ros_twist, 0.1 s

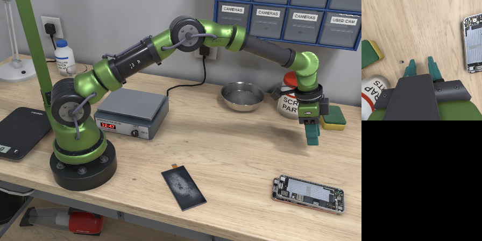R 585 -239 59, 19 -25 -95, -78 -63 0, 34. Camera -86 -697 656, 38 70 -60, 88 -47 1

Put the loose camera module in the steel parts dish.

twist: {linear: {x: 0.113, y: 0.108, z: 0.000}, angular: {x: -0.23, y: -0.15, z: -0.05}}
gripper: {position: 0.030}
